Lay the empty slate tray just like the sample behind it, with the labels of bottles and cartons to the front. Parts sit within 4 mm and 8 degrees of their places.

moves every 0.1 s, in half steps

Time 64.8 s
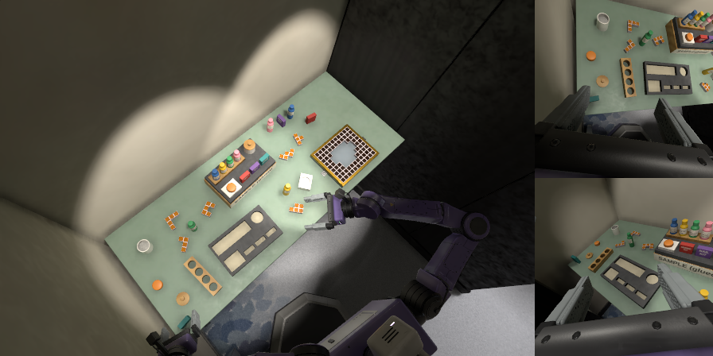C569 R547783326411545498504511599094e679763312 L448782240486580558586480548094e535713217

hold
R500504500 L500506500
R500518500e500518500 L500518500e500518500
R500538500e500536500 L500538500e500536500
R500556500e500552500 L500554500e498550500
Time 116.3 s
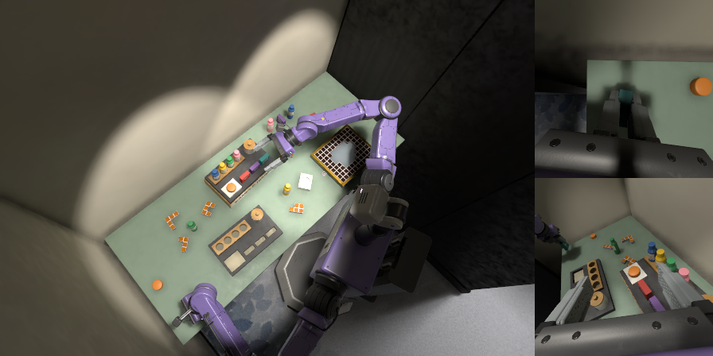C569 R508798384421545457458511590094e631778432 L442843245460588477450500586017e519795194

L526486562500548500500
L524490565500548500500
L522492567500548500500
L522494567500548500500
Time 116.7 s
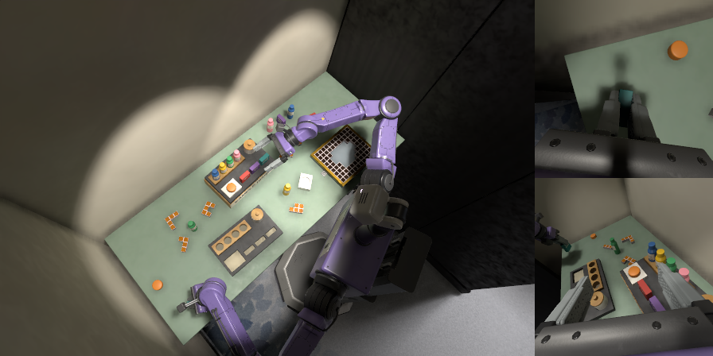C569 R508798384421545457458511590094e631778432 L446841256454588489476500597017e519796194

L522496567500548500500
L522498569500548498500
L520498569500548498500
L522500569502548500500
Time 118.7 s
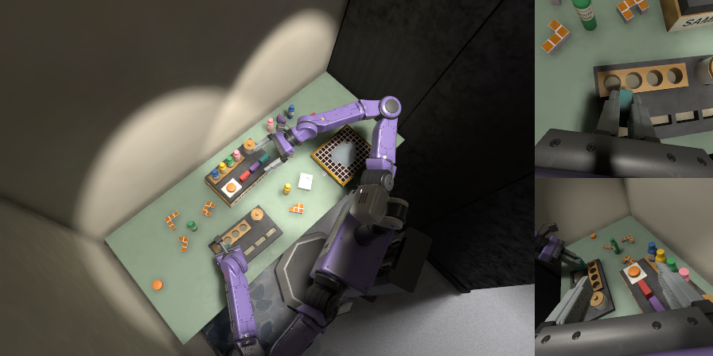C569 R508798384421545457458511590094e631778432 L477840306482589543593501538017e510780203

L564500530500548500500
L566500528502548500500
L566500528502548498500
L566500526500548498500
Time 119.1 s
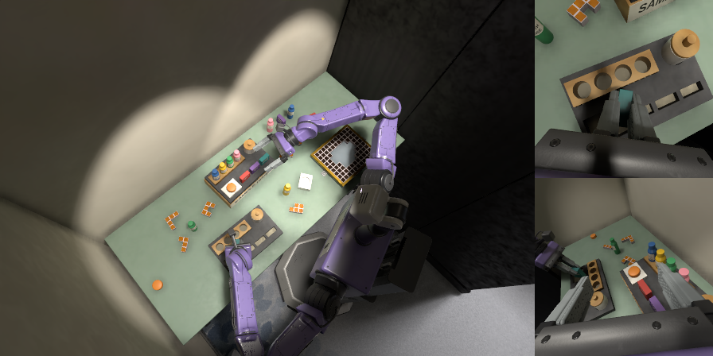C569 R508798384421545457458511590094e631778432 L488840311495588546600500510017e509778205

L566500526500548498500
L568498526500548500500
L568500524500548500500
L566498524500548500500
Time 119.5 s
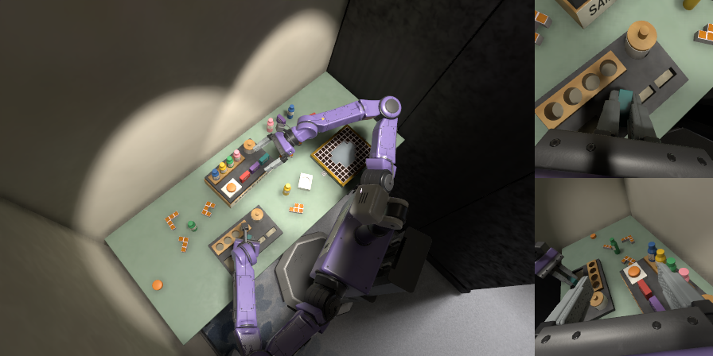C569 R508798384421545457458511590094e631778432 L500840316508589546598500481017e506775209

L566500526500548500500
L564500528502548498500
L562500530502548498500
L560500530502546498500
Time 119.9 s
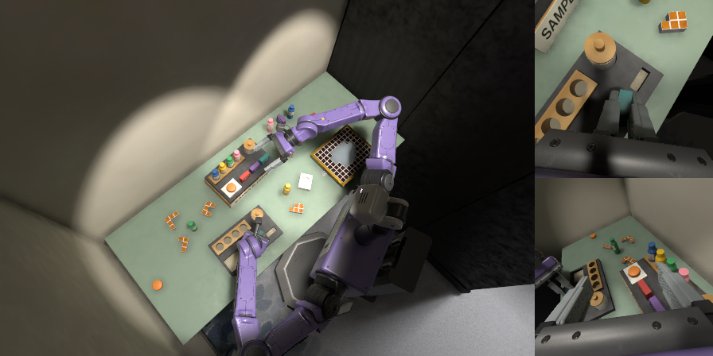C569 R508798384421545458458511590094e631778432 L511840320521589541589500454017e502771216

L558504532500546500500
L554508533500544500500
L546512531500540500500
L536516526502534500500
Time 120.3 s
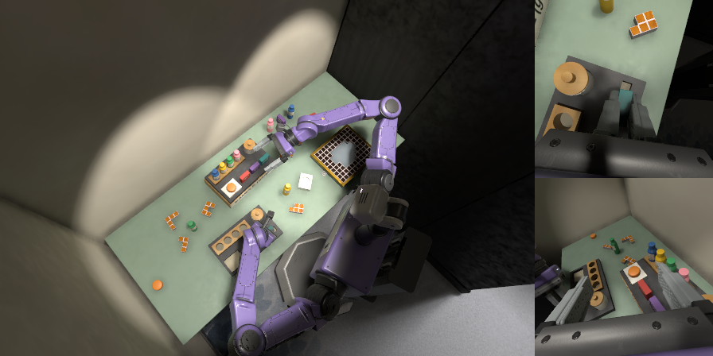C569 R508798384421545458458511590094e631778432 L520841326531589534574500433017e498768227

L523520517502526500500
L512520507500516500500
L504514502500508500500
L502508500
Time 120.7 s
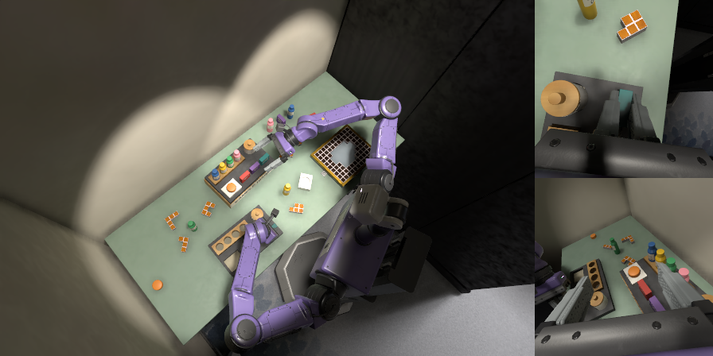C569 R508798384421545457458511590094e631778432 L523844328535589530565500424017e495769232

hold
hold
hold
L500504500
L500508502
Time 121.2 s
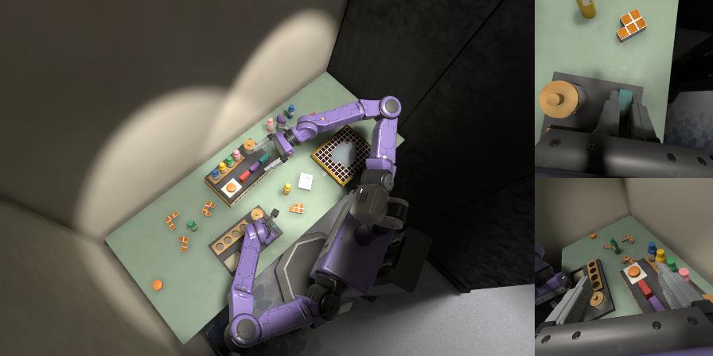C569 R508798384421545457458511590094e631778432 L523845328535589530565500424017e495769232

L500512502
L500514500
L500518500
L500522500
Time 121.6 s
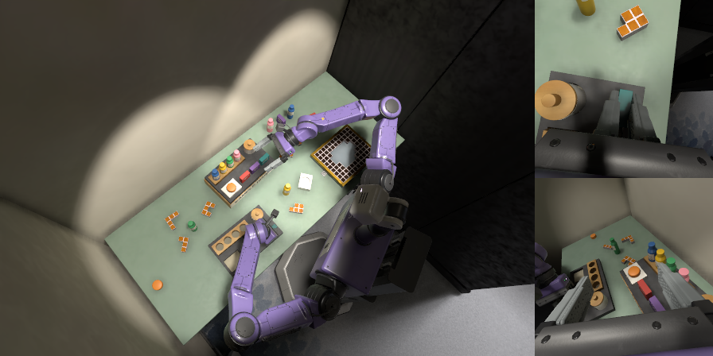C569 R508798384421545457458511590094e631778432 L523848328535589530565500424017e495770233

L500520500
hold
L500506500
hold
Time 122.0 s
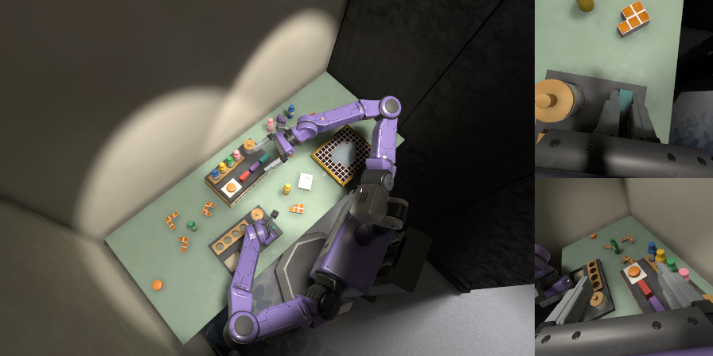C569 R508798384421545457458511590094e631778432 L523850328535589530565500424017e494771234

hold
hold
L500500500500502500510
hold
hold
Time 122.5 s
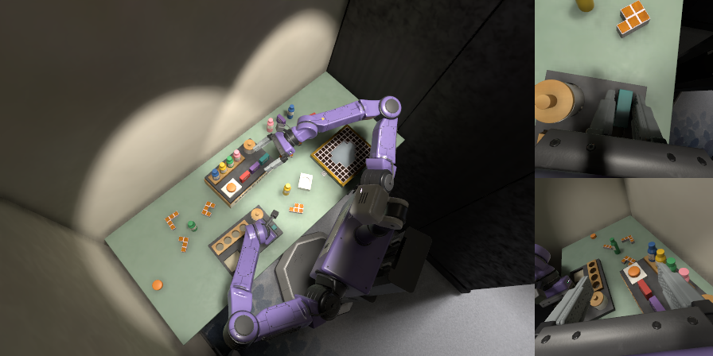C569 R508798384421545457458511590094e631778432 L523850328535589530565500424027e494771234

hold
L500486498
L500460498
L515442511502494498500
L540440533504486496500
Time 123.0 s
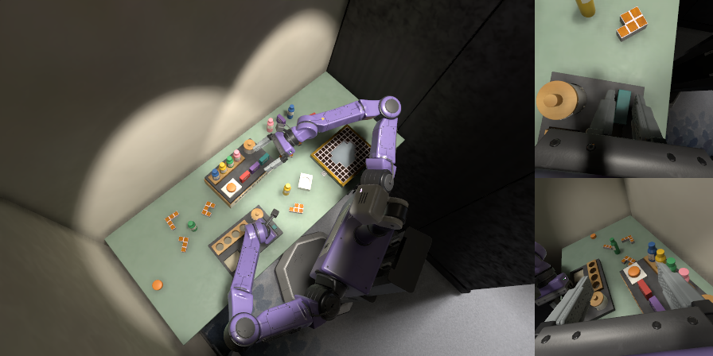C569 R508798384421545457458511590094e631778432 L523845329535588531565500424027e495769233

L571456550504478494500
L598474556506474494500
L612488553508472493500
L619496548508472493500
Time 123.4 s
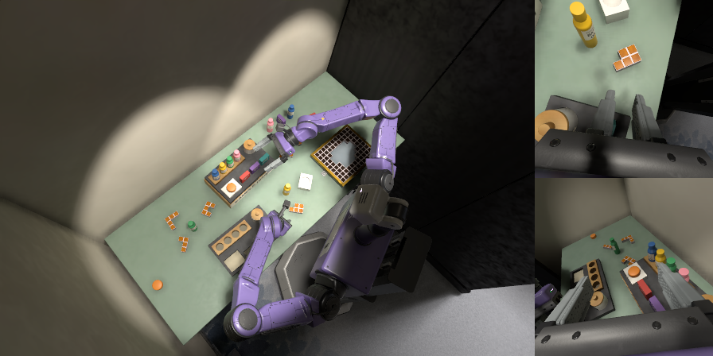C569 R508798384421545457458512590094e631778432 L538839337533587538575500434027e495763241

L616498555510472493540
L607498567510472493540
L586498587510472493531e555430631
L559498606510472493500
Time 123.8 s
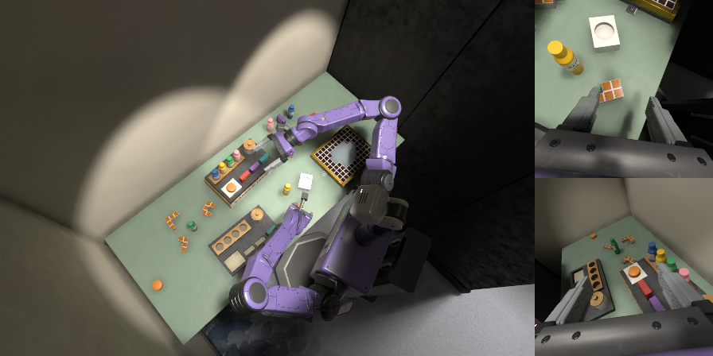C569 R508798384421545458458511590094e631778432 L555839348528584547585500448069e501752260

L532498622510472493500
L512498629510474495500
L502502630510474495500
L500512626510474497500
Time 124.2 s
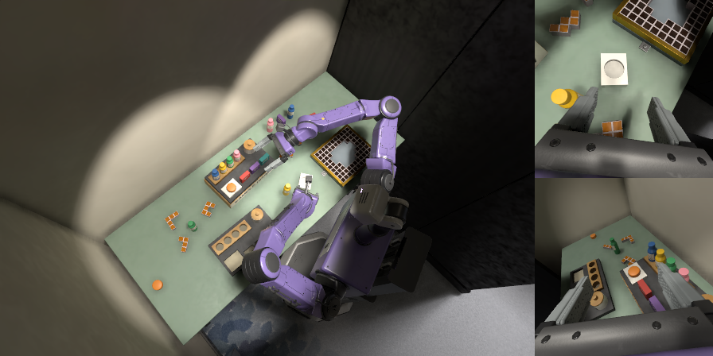C569 R508798384421545458458511590094e631778432 L560839369523581555592500461073e509749280

L503526610510474497500
L510540588510476497500
L512548559508480497500
L508546536506486500500
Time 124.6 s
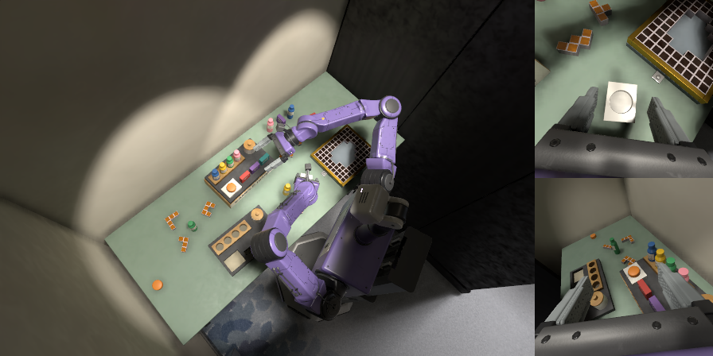C569 R508798384421545457458511590094e631778432 L561845385516578561597499475073e514754294

L503536518506490500500
hold
hold
L500502500
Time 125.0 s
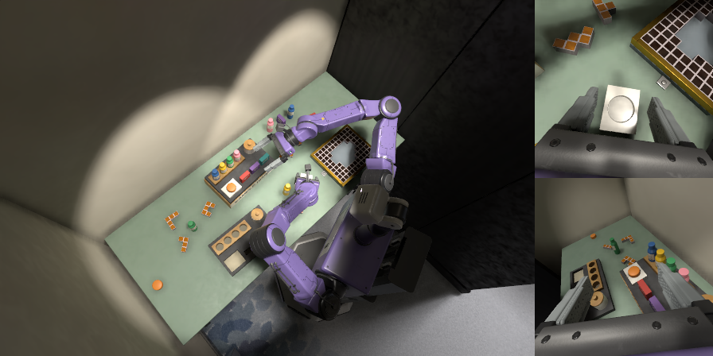C569 R508798384421545457458511590094e631778432 L562849387514576563598500479073e513759298

hold
hold
L498516500
L498530498498500500494e501516512
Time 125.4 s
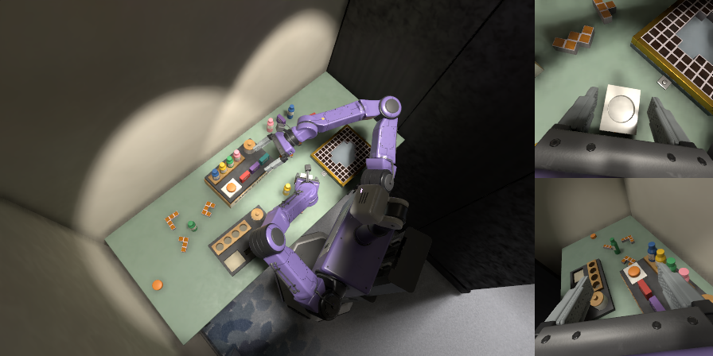C569 R508798384421545457458511590094e631778432 L562851387514576563598500479071e513759298

L500536498
L500530498500500500495
L502518500
L500510500
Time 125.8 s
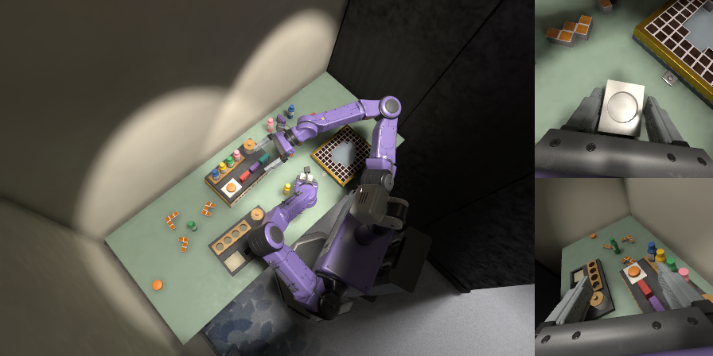C569 R508798384421545457458511590094e631778432 L562855387514576563598500479062e512763300

hold
L500500500500500500494
hold
L500500500500500500494
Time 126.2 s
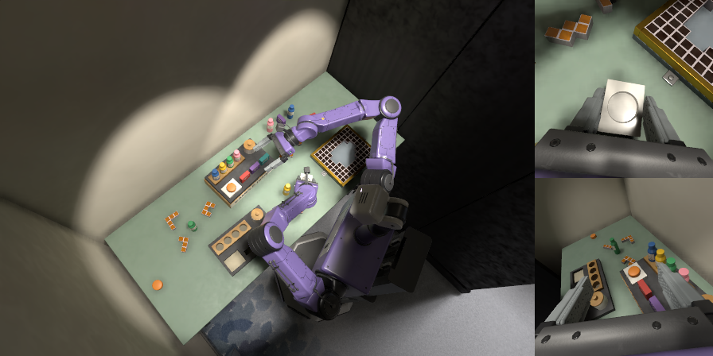C569 R508798384421545457458511590094e631778432 L562856387514576563598500479056e512764300

hold
L500496498500500500494
L500478498500498500500
L498454498500494500500
L494430498500480500500
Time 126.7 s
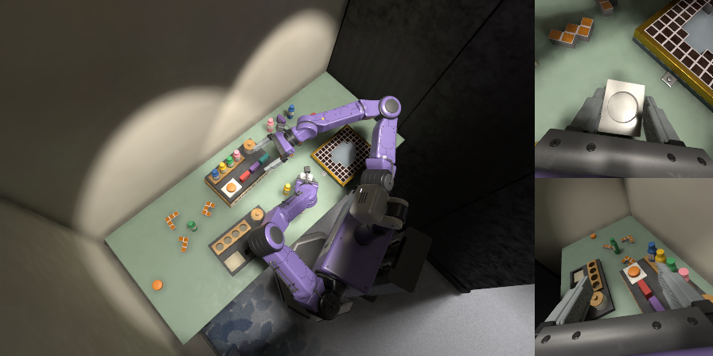C569 R508798384421545457458512590094e631778432 L561853387513576563598500480056e513761299

L490416495500468500500
L483410487500458502500e530434470
L477410479500454500500e530434464
L466416470500452500500
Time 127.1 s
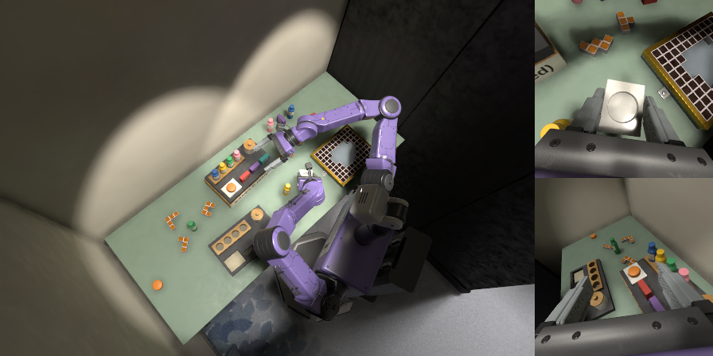C569 R508798384421545457458512590094e631778432 L559838385499576564600500502056e517751294

L457424461500452500500
L449440449500452500500
L440458438500452500500
L433478430500452500500
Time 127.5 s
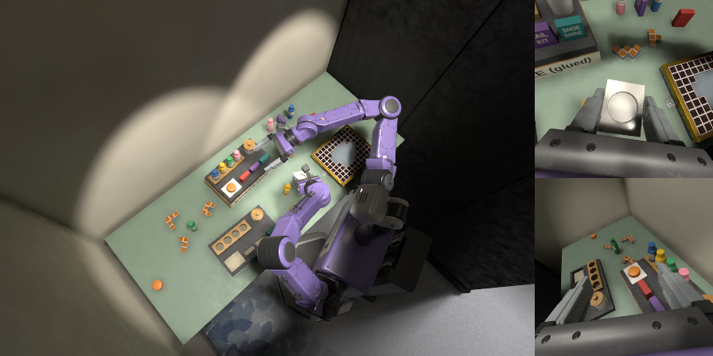C569 R508798384421545457458512590094e631778432 L551827378481577562596500529056e519742285

L431490426500452500500e507470453
L429496426498452500500e509474457
L429500424498452502500
L431500424498452502500
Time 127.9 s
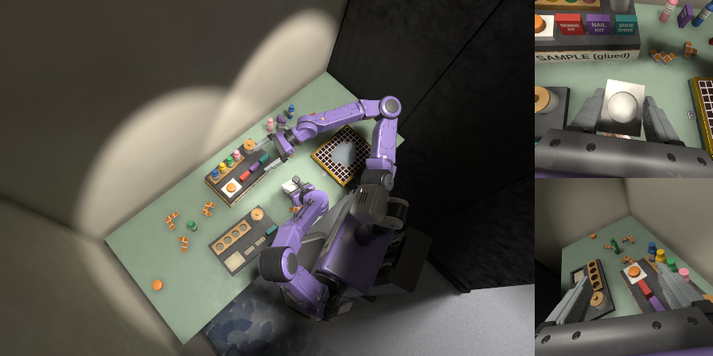C569 R508798384421545457458511590094e631778432 L539826365465577554584500554056e520738277

L431500422500452500500
L429500422500450500500
L431502422500450500500
L431500420500450500500e506488462
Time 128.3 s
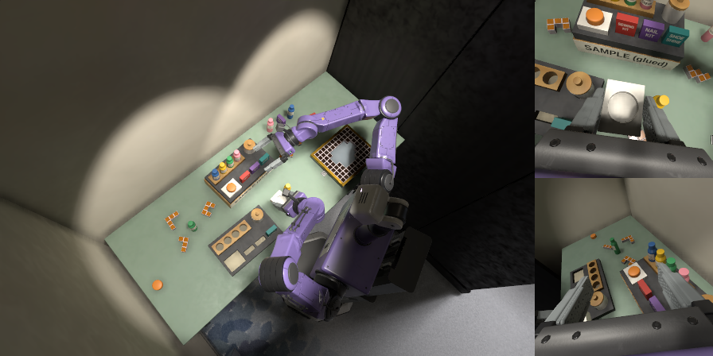C569 R508798384421545457458511590094e631778432 L527826352451577542565500576056e520736270

L433500420500452500500e507488459
L433500420500452500500
L433500420498452500500
L433500420498452502500
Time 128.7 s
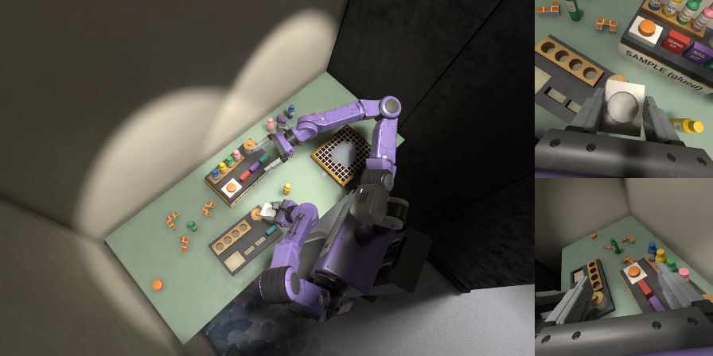C569 R508798384421545457458511590094e631778432 L516826339442577527542499591056e520734263

L433500420498452502500
L435500420500452500500
L435500420500450500500
L437500420500450500500
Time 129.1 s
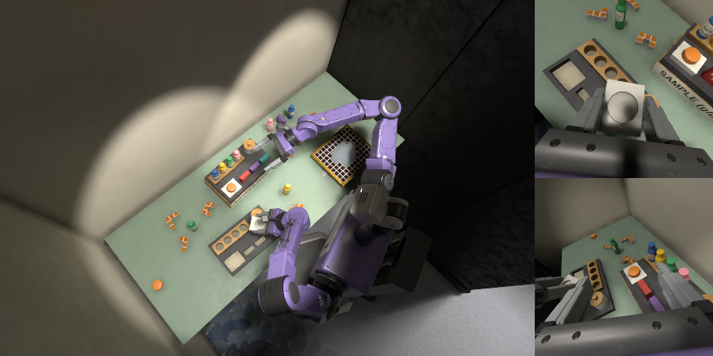C569 R508798384421545457458511590094e631778432 L505826326437577510515500599056e519734256

L437500420498450500500
L437500420498452500500e502500470
L437500420498452500500
L439504420500452502500
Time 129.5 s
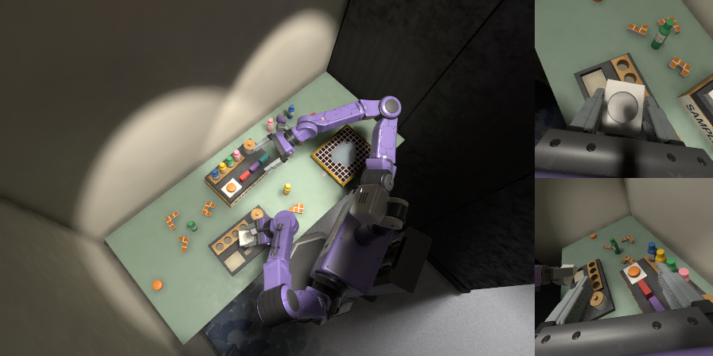C569 R508798384421545457458511590094e631778432 L494826312437577491487500599056e519734250

L441510422500452502500
L447528429500452502500
L454548439498452500500
L467568452498452500500
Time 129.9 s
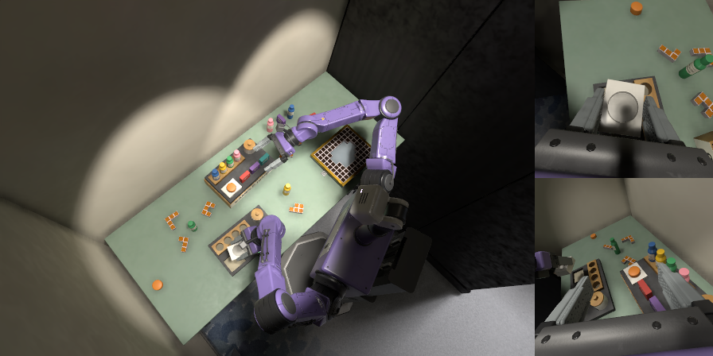C569 R508798384421545457458511590094e631778432 L485830300442577474459500591056e516736248

L478576463498454500500
L488574477500460500500
L495566486500468500500
L499554492500480500500
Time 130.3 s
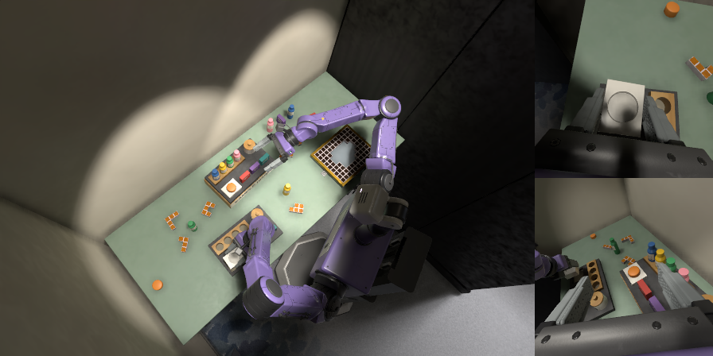C569 R507798384421545458458511590094e631778432 L482843295450577460438500578056e509742256

L502542496
L502526500
hold
L500502500
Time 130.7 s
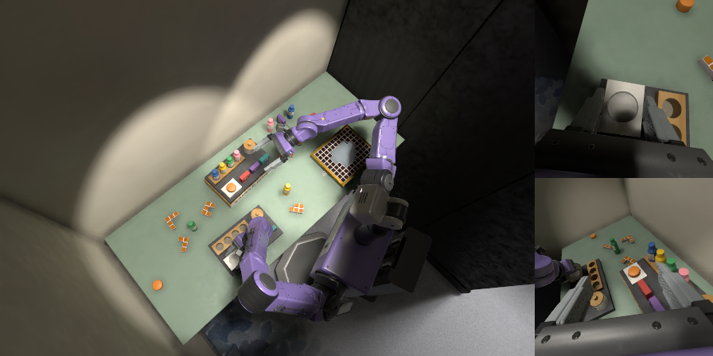C569 R508798384421545457458511590094e631778432 L482848295452577458435501576056e506746260

hold
hold
L500504500
L502508498
L502512498
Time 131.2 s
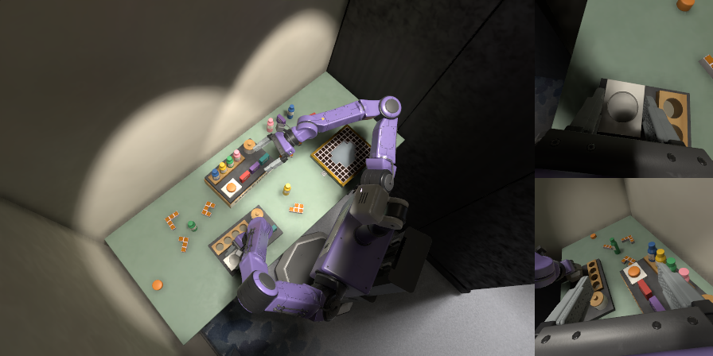C569 R508798384421545457458511590094e631778432 L482849294452577458435501576056e506746260

L502512500e499502510
L500518500
L500522500
L500518500
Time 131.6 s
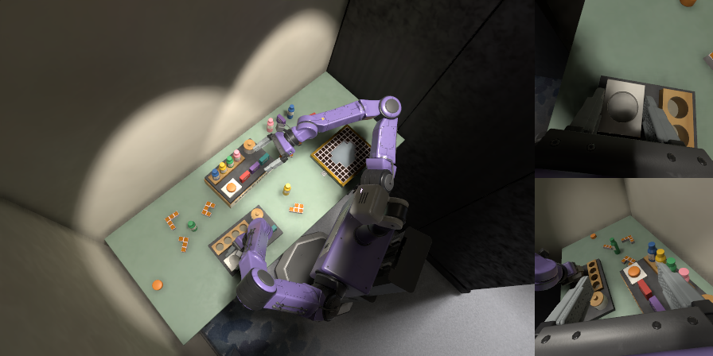C569 R508798384421545457458511590094e631778432 L482853294452577458435501576056e505747262

L500512500
hold
hold
hold
hold
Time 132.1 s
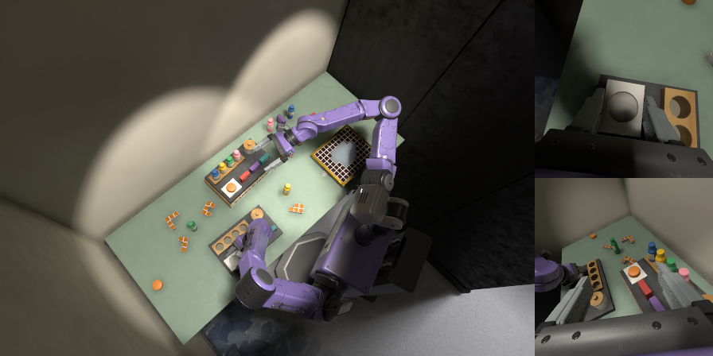C569 R508798384421545457458511590094e631778432 L482854294451577458435500576056e504748263

L500500500500500500510
L500500500500500500509
hold
hold
L496486498500502500500
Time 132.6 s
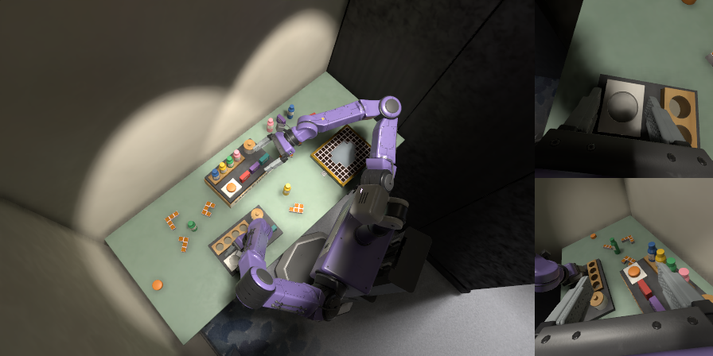C569 R508798384421545457458511590094e631778432 L482854294451577458435500576065e504748263

L490460497502504500500
L465446490502512498500
L428454479504522496500
L394472469504530494500
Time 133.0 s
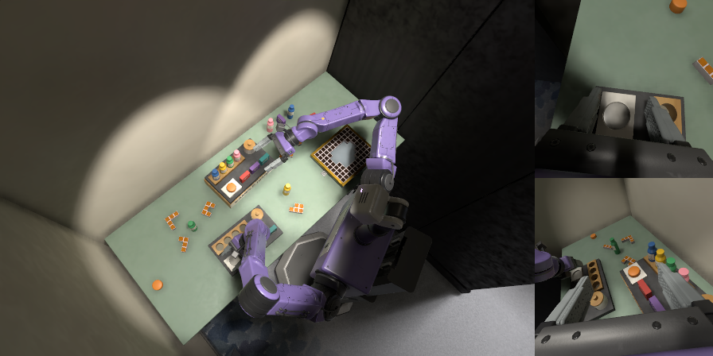C569 R508798384421544457458511590094e631778432 L477847293450578462440500580065e507744255

L375488462504534494500
L367498460504536494494
L369502460504538494500e495524426
L369500462504538494500
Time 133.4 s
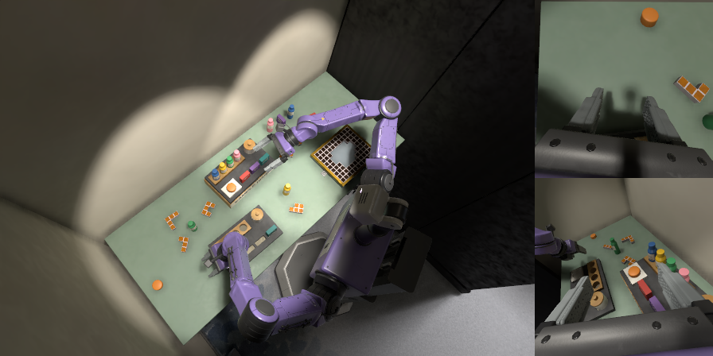C569 R508798384421545457458511590094e631778432 L455846287447581474457501590059e506747240

L369500462504538494500
L369500460504536494500
L369502460504536494500
L369502460502538494500
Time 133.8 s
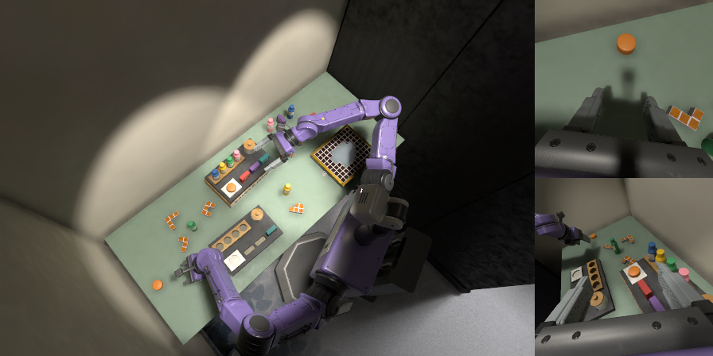C569 R508798384421545457458511590094e631778432 L433846281447584488478500597059e504754231

L371504462502538494500
L379510464502534494500
L394518467502530494500
L416526475500526496500
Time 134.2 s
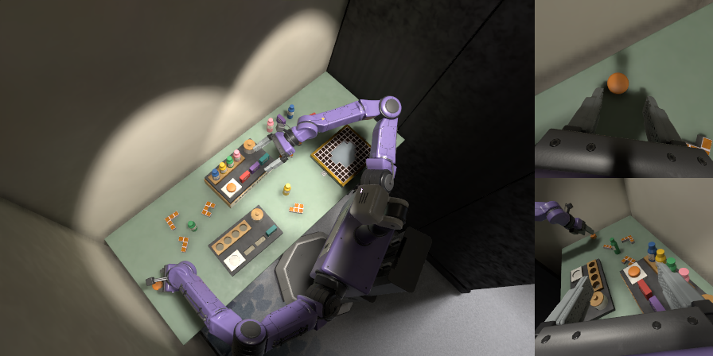C569 R508798384421545458458511590094e631778432 L412847274449586499498500600059e500763228

L443530484500520498500
L467526490500514498500
L484516497
hold
